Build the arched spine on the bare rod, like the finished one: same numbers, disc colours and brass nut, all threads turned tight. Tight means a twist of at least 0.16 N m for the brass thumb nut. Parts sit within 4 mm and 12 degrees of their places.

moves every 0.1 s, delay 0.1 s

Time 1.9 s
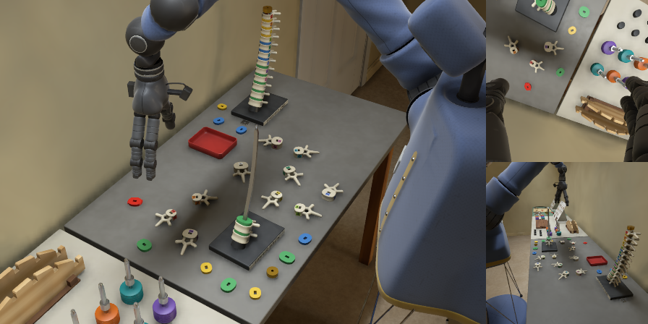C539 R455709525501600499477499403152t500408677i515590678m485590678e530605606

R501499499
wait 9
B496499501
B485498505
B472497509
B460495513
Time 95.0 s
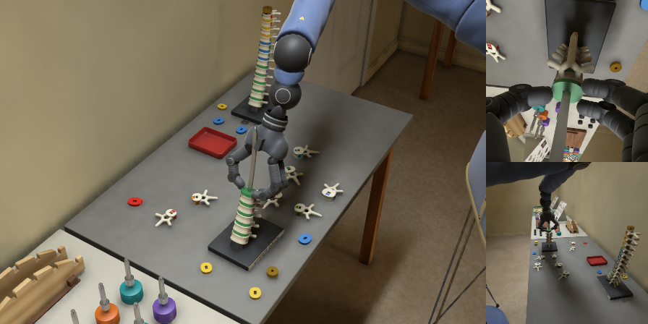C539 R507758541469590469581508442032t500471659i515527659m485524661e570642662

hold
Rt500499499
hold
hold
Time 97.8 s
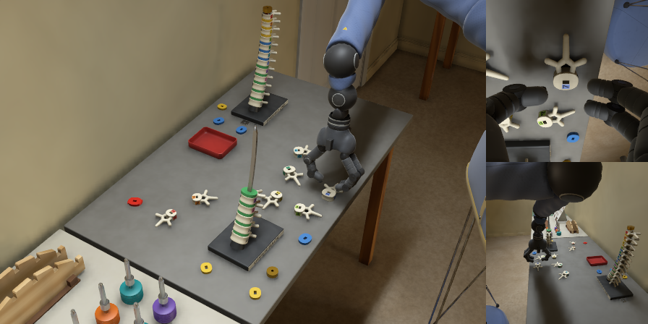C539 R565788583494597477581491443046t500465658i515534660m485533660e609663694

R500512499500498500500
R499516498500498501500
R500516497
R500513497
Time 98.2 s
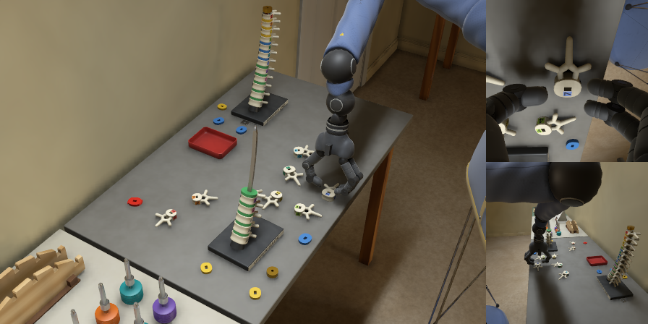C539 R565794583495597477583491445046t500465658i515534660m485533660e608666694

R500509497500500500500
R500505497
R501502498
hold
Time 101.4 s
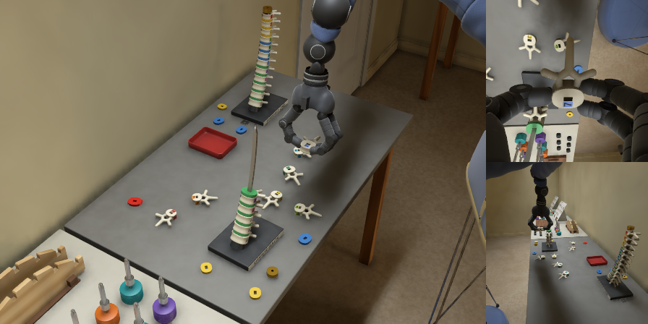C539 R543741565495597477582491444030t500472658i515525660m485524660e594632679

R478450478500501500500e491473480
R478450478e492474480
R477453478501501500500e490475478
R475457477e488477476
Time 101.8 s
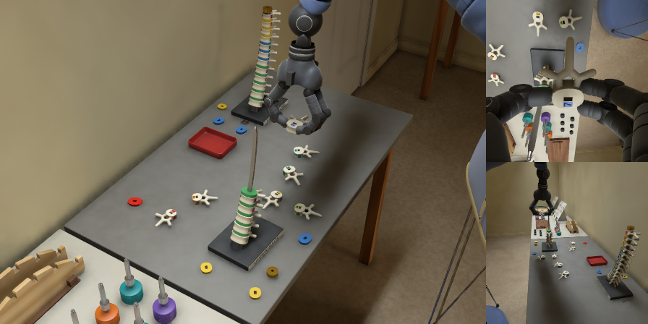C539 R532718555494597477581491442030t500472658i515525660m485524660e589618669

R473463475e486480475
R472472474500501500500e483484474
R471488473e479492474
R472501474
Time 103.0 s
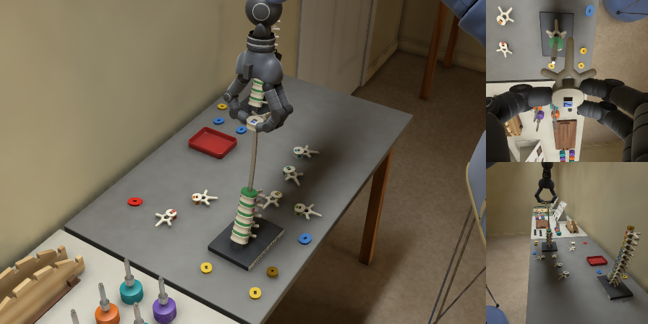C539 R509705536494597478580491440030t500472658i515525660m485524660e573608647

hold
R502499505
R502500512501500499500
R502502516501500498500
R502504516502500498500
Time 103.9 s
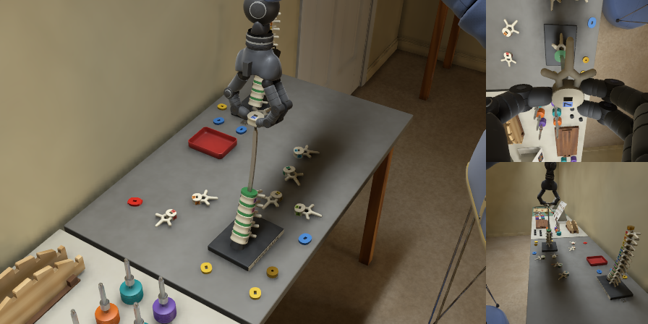C539 R509708545497598480580491440030t500472658i515525660m485524660e575610651

R501505499
R501506499
R501507499
R501508499i500493497m500495499
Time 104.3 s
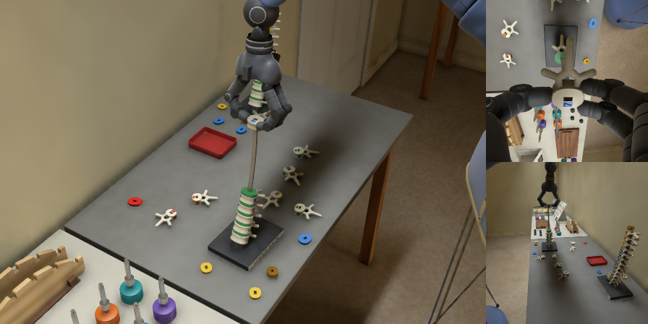C539 R509711545497598480580491440030t500472658i515525660m485524660e575611651

R502511499499500501500
R501513499498500502500
R501517499497500502500
R501522498496500502500e501519514
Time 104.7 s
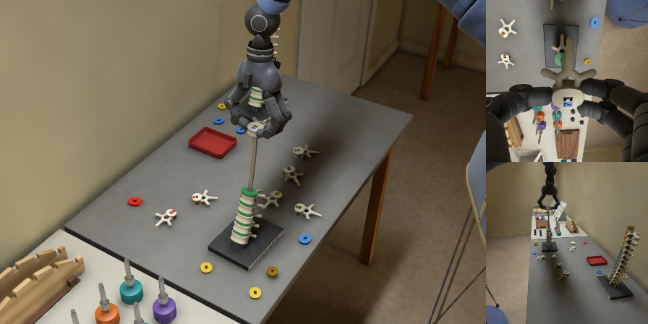C539 R509716545495598479580491440030t500472658i515525660m485524660e574615653

R500526498495500503500
R500529498494500503500
R500530497494500503500
R499530496494500503500e501530516
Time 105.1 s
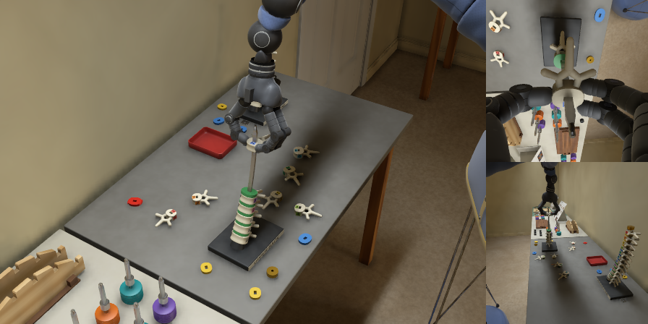C539 R509728545492596472580490441030t500472658i515525660m485524660e574624659

R499530496494500503500e502528515
R498530496495500503500e501527513
R498531495495500503500e500528511
R498531495496500503500e499527509
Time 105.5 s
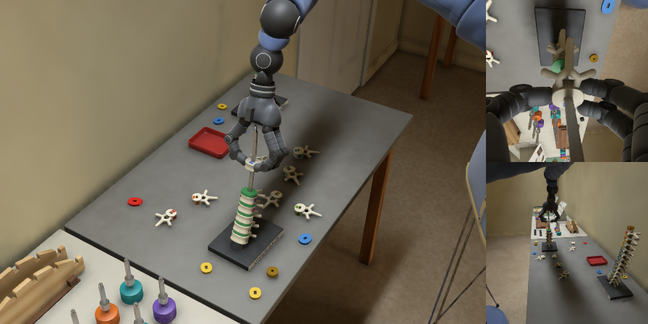C539 R508742543488593464581488442030t500472658i515525660m485524660e574636664

R498526495497501503500e499524507
R498521495497501503500e500520506
R499514497
R500507498499500501500t500505498i500494497m500496498
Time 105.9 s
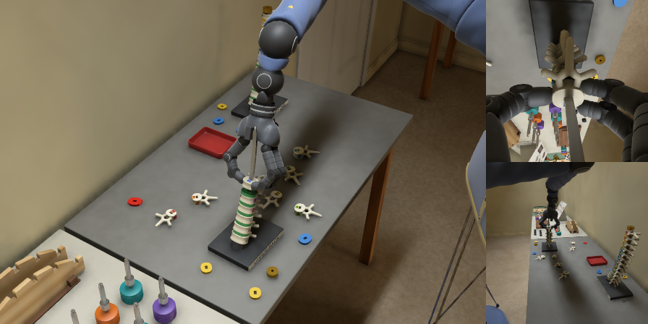C539 R507754541484590460581488442030t500472658i515525660m485524660e573645666

R500502498499500500500t500502499i500498499m500499499
Rt500499500i500501500m500501500
R501499499t500498500i500502500m500502500
Rt500496500i500504500m500503500
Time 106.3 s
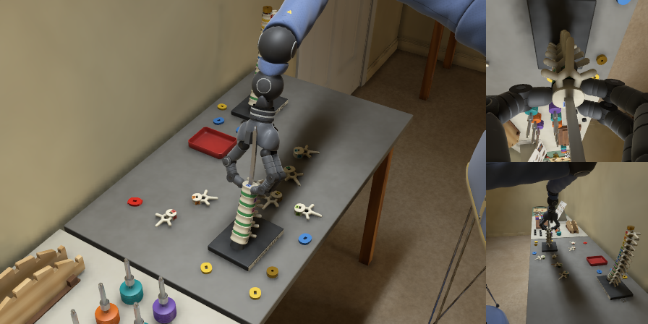C539 R507756541484589458581488442031t500472658i515526660m485525660e573647667

Rt500496501i500504500m500504500
Rt500497500
Rt500499500i500502500m500503500
hold
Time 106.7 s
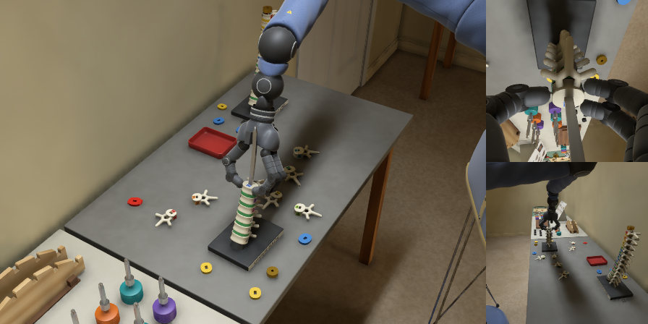C539 R507756541484589458581488442039t500468658i515530660m485529661e573647667

hold
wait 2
R502492502
R505483507t500500501
R511475517500502500500
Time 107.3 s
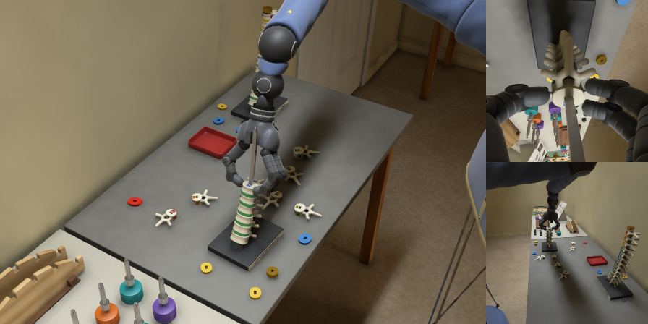C539 R507755541484589458581488442041t500467658i515531660m485531661e574647667

R516473527501505500500t500501501
R517483540502513500500t500501500e536494528
R514498549502522498500e538500530
R505508553503529498500e530506523
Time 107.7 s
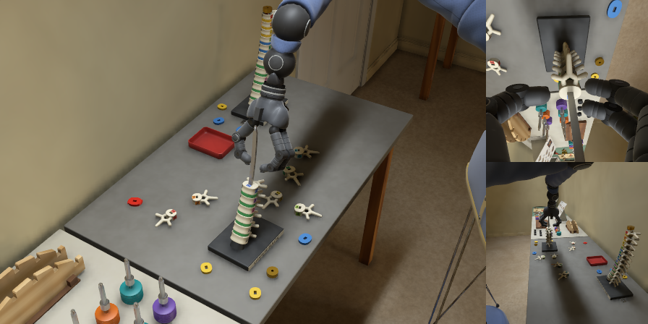C539 R513746554479590461574489434040t500468659i515531660m485531661e586643677

R497515554504533497500e521506516
R491518553503534497500e515507511
R488518552503535497500e509509508
R487519552503536496500e503507504
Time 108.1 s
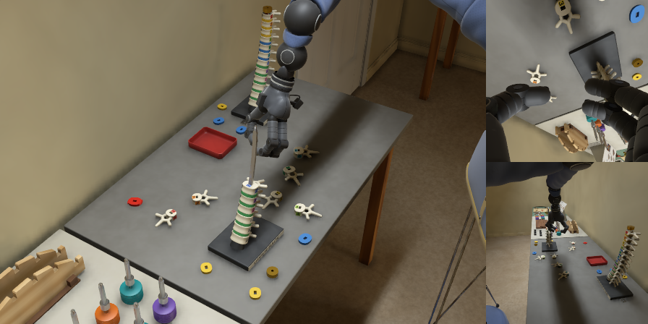C539 R512752578468592477535489407040t500468659i515531660m485531661e597645685

R486519553502536496500e500506501
R486519553502536496500e498506500
R486520552502536496500e495508499
R485520552501536496500e493507497
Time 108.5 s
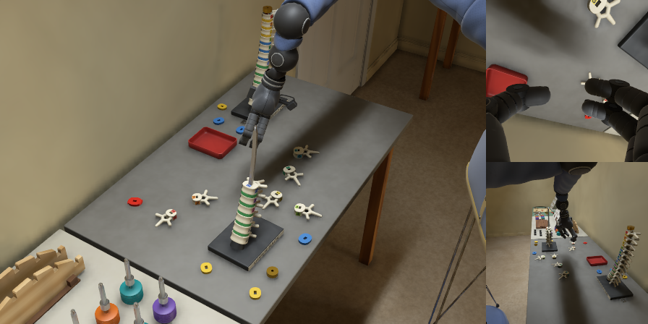C539 R507761603468595497481490402040t500468659i515531660m485531661e598648686

R485519552500536496500e493507497
R485518552500535496500e492510497
R485518551499534496500e492510497
R485518549499533497500
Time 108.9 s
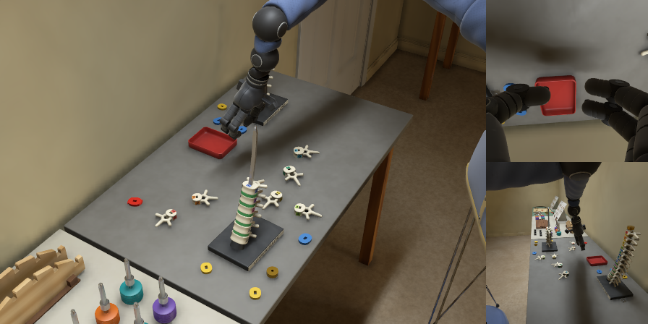C539 R501770627477597511433493426040t500468659i515531660m485531661e596651685

R485517547499531498500
R485516545499530498500
R485514543498529498500e488513494
R485513540498527499500e489511494
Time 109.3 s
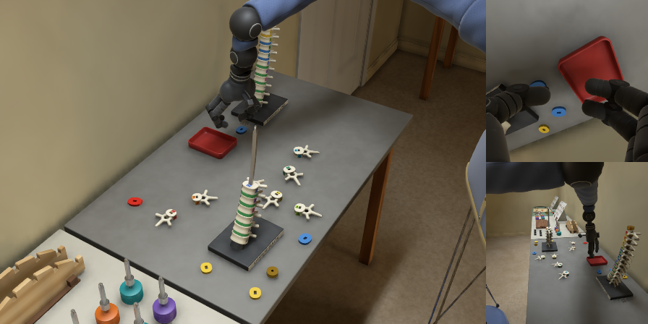C539 R495779649489598517406495466040t500468659i515531660m485531661e593656684

R485513538498525500500e489513494
R485512537498523500500e488514493
R485510535498521500500
R489508527499517500500
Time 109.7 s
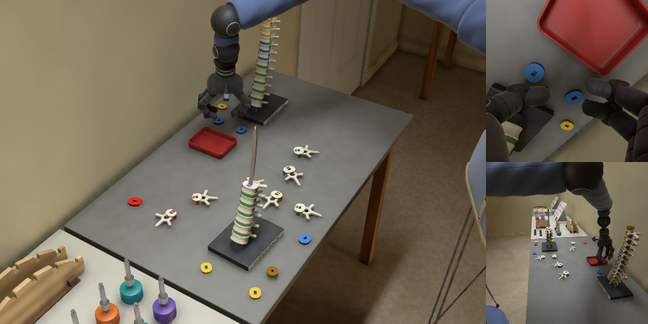C539 R488785666497599515400496505040t500468659i515531660m485531661e588661682

R493505518500512500500
R497502508
R499499501500501501500
hold
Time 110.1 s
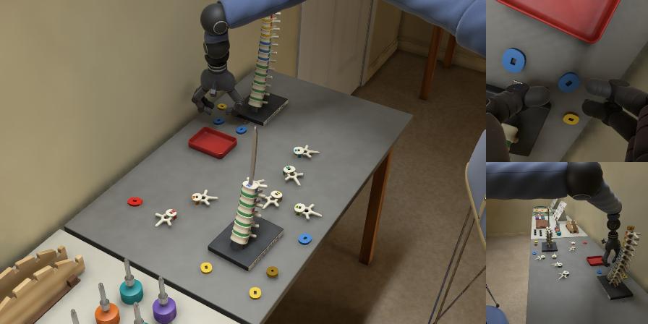C539 R485789676501599514403498524040t500468659i515531660m485531661e585664680

hold
R501498499501500500500
hold
R500500499
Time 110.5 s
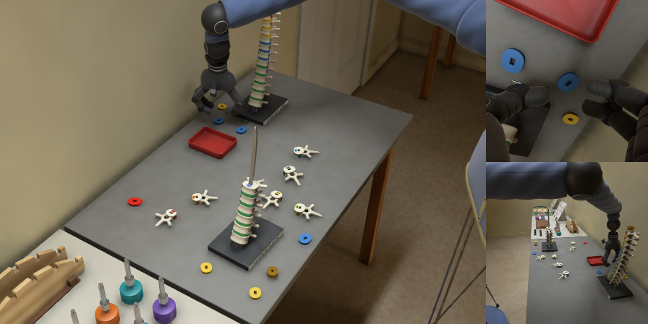C539 R485789676500599514403497524040t500468659i515531660m485531661e585664680

R501504500
R501510501
R501515503
R502518503
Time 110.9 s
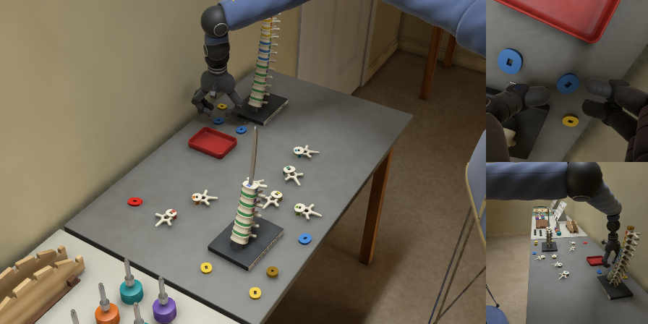C539 R485791676500599514403497524040t500468659i515531660m485531661e585666680

R501516502e496509498
R501511501
R501507500
R501504500
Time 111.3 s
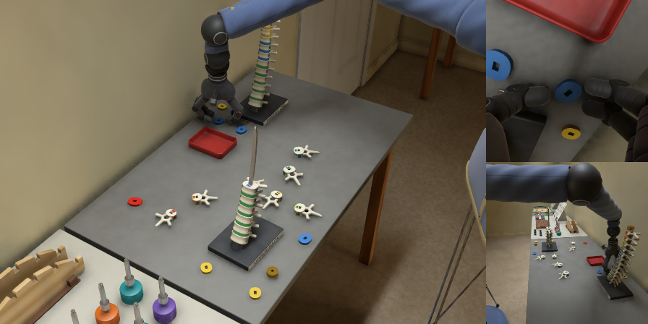C539 R485799677501599514403497524040t500468659i515531660m485531661e583669679

hold
Ri500500501
Rt500504500i500496501m500495500
Rt500512500i500489501m500487500
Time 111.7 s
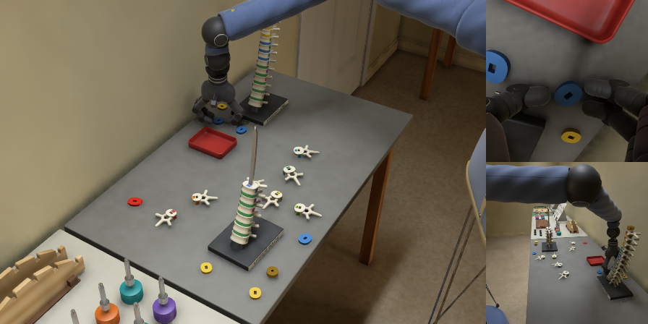C539 R485800678500599514403497524039t500468659i515530659m485531661e583670679

Ri500489501
Rt500500499i500499500m500499499
Rt500500498i500500499m500500498
Rt500503497i500498498m500498497
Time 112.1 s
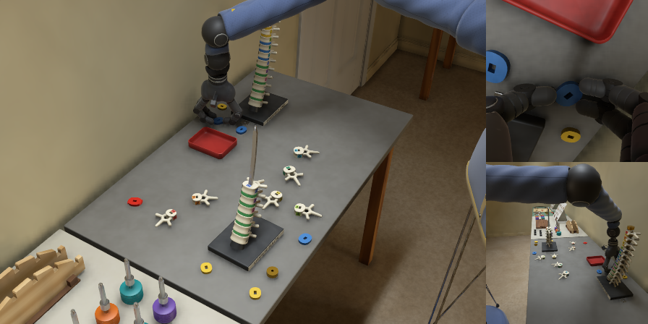C539 R485800678500599514403497524026t500475659i515524660m485523661e583670679

Rt500505498i500496499m500496498
Rm500495498
Rt500505498i500495499
hold
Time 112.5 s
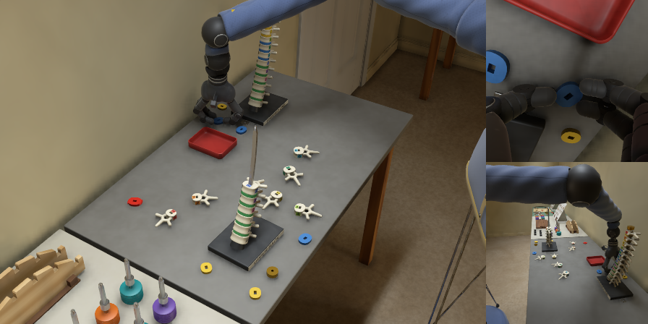C539 R485800678500599514403497524025t500476658i515524659m485523660e583670679

hold
R501490499
R502479498
R503465492500497500500
R504455483500492500500
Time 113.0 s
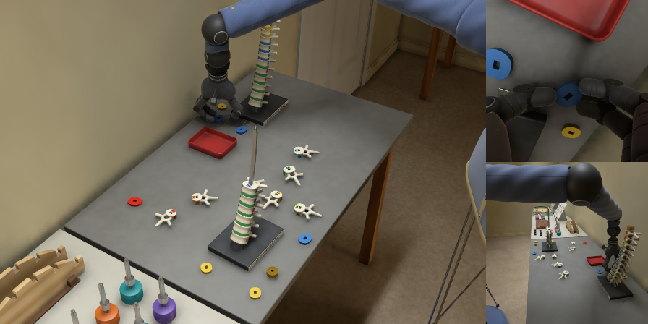C539 R485796678500599514403497524025t500476658i515524659m485523660e584668680

R506453469500486500500e505477502
R508456459500481500500e505475501
R509458453500478499500
R510459451500477499500
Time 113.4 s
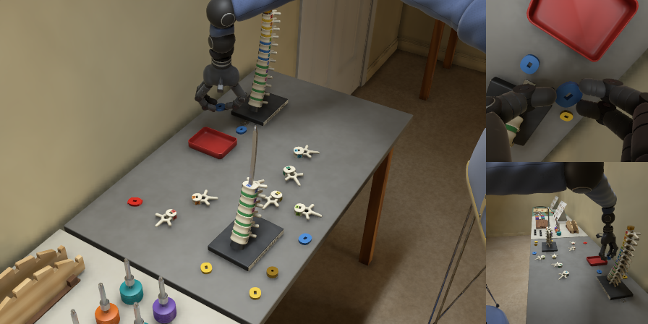C539 R487777665496599514400496504025t500476658i515523659m485523660e589658682

R510460451500477499500
R510459451499477499500e498481495
R509459450499477499500e498479494
R510458451500476499500e496479492
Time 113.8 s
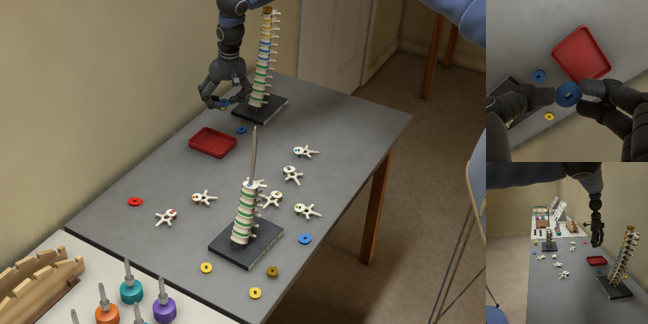C539 R490760644492599512405496470025t500476658i515523659m485523660e591649682

R510459451500476498500e495480491
R509459450499477498500e494480490
R509460451499477499500e493481489
R510459450499477499500e493479488
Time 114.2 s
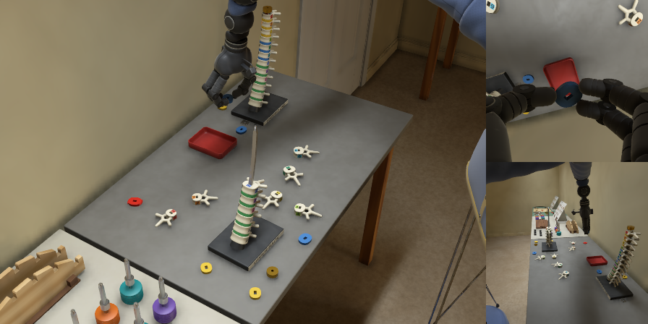C539 R494742623489599509421497438025t500476658i515523659m485523660e589638678

R510459450500477499500
R509459451500477499500
R509462451499478499500
R509464451499478499500e491477481
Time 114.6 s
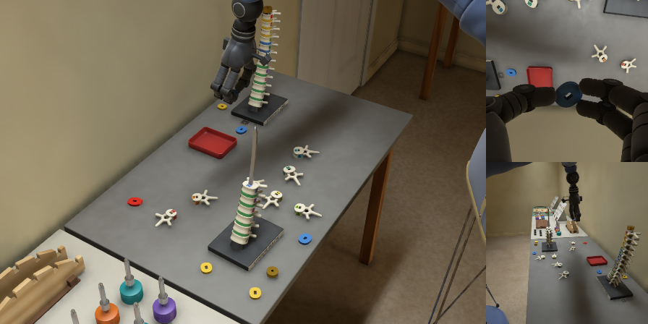C539 R497725602487599504448497415025t500476658i515523659m485523660e586628672

R509468452500479499500e494462475
R509471451500480499500e499449469
R510475451500482499500e502445465
R510480453500484499500e503450464
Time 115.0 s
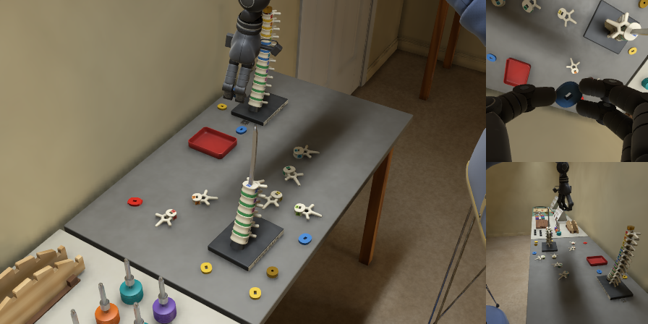C539 R500711581487599500477497403025t500476658i515523659m485523660e583611661

R509487454499485499500e497468470
R508493455499487499500e490486476
R507496456499488500500e486494478
R508498458499489500500e486497480
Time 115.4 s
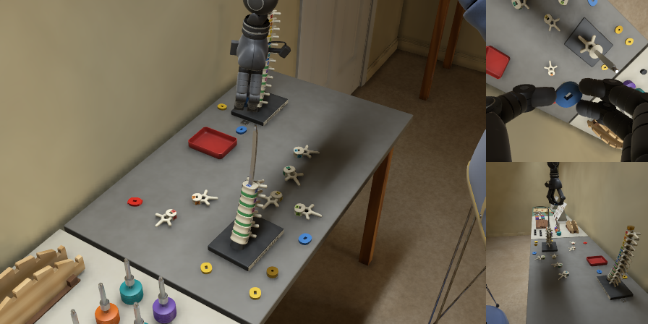C539 R504705561488599498500498400025t500476658i515523659m485523660e581595645

R507498467499492500500e489499485
R506499478499495500500
R504499488499497500500
R502499494
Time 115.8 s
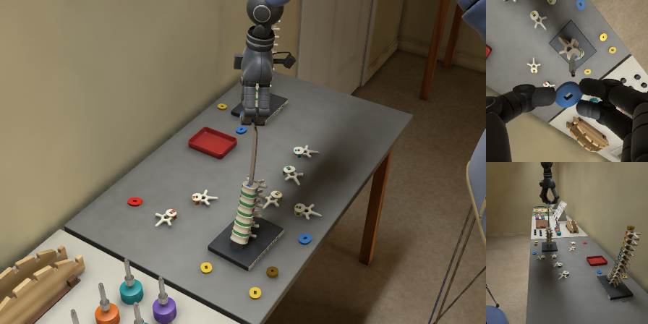C539 R506705546489599496513497401025t500476658i515523659m485523660e577593638

hold
R501499498500500500500
hold
R501498499
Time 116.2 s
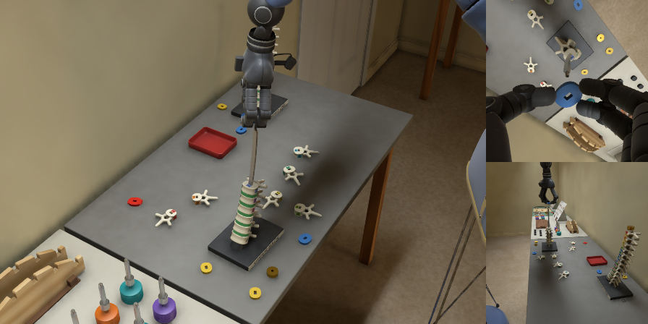C539 R506705545489599495514497401025t500476658i515523659m485523660e576593637

hold
hold
R504500500500500499500
R506502500500501498500
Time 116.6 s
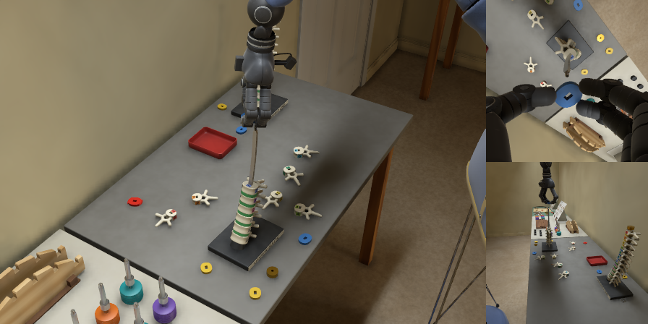C539 R506705545489599495514497401025t500476658i515523659m485523660e576593637

R508503500
R508504501500501499500
R507505501500501499500
R504505500
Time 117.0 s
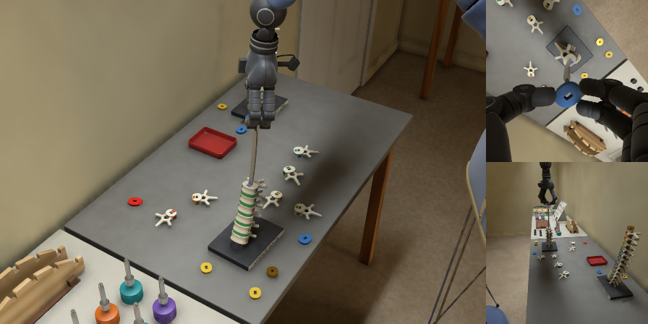C539 R509707546491599495513496401025t500476658i515523659m485523660e576594639

R502505499
R501505498
R501505498i500495498m500495499
R501505499
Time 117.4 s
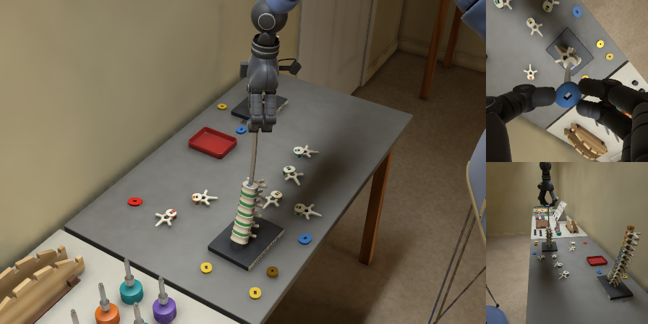C539 R510710546492600495512496401024t500476658i515522659m485523660e575596639

R502507499
R501509499499500501500e498506504
R501511499498500501500t500506498i500498500m500494498e499508506
R501513498498500501500
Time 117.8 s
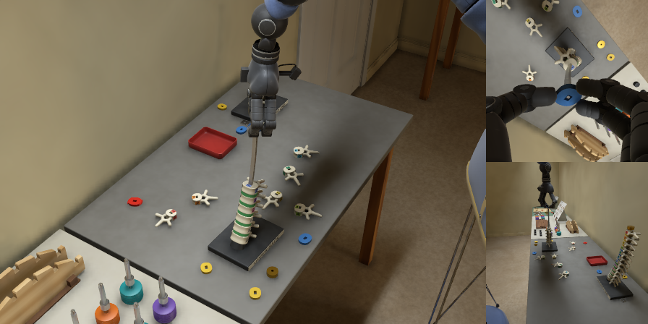C539 R510713546491599494512496401022t500476658i515520658m485522660e574597640

R501520498498500503500i500499501
R500526498497500506500
R500529498495500508500t500505499i500498500m500494498
R501531498494501509500i500497500e499526521
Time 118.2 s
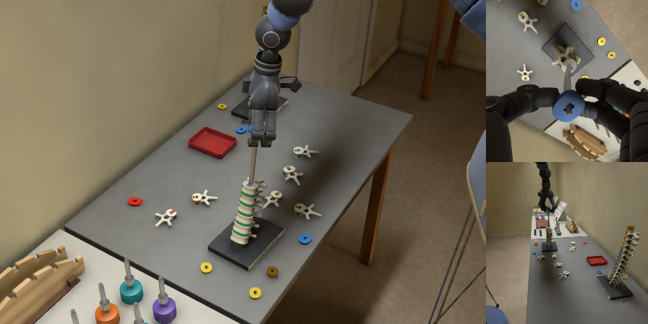C539 R510722546487599491512493401015t500481656i515519659m485518659e573603644

R501533497495501509500t500499503i500499502m500501502e498525519
R500533496495500508500t500498501i500500501m500500501e496529516
R498534495495500506500t500501500i500499500m500499500e494532515
R497532495495500505500t500503499i500497499m500498499e494531513
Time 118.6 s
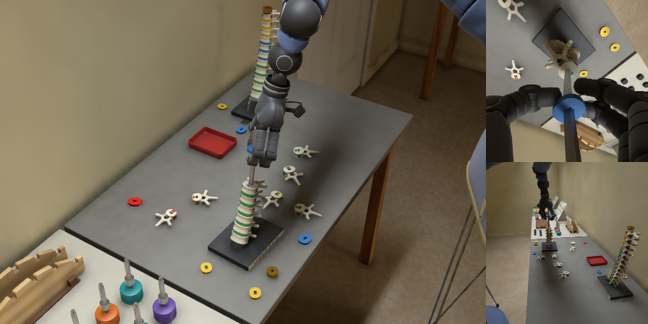C539 R509737545475595484513487402013t500482658i515517660m485517660e572614651

R498529496496500503500t500499501i500500501m500501501
R499523496497500502500i500501501m500502501
R500512497
hold
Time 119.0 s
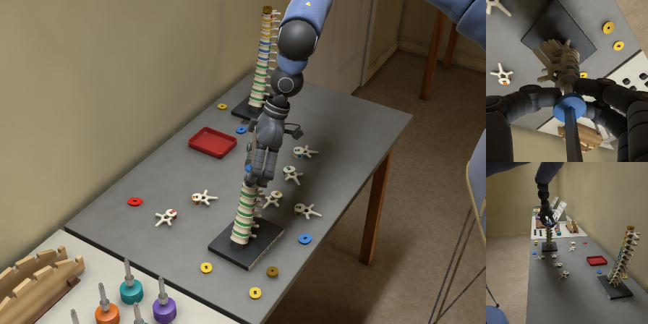C539 R508750543470593479513482403012t500482658i515516660m485517660e568625654

R502498499500500501500
hold
hold
Rt500499500i500502500m500502500
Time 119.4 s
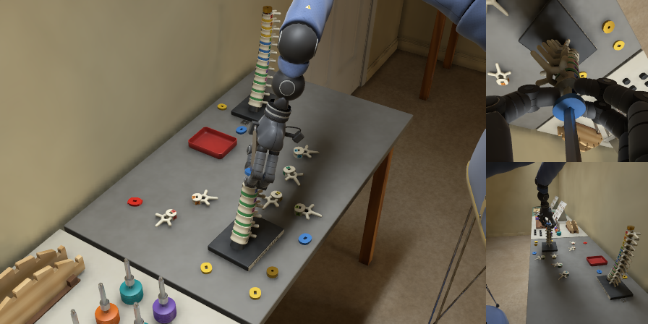C539 R508751543469593478513481403014t500481658i515517660m485518660e568626654

Rt500490501i500510500m500510500
Rt500487502i500513500m500512500
Rt500489501
Rt500495500i500506500
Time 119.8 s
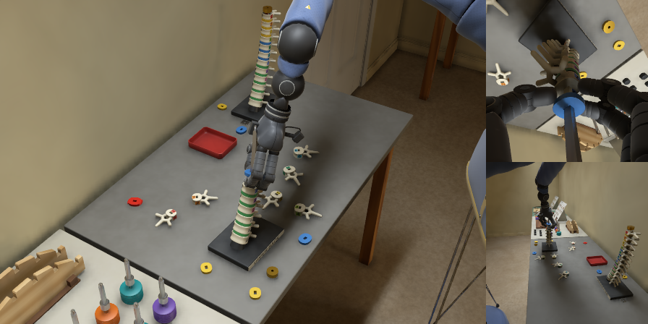C539 R508751543469593478513481403029t500473659i515524660m485525660e568626654

Ri500502500
Rt500500499
hold
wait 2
R504491501t500499500i500501500m500501500
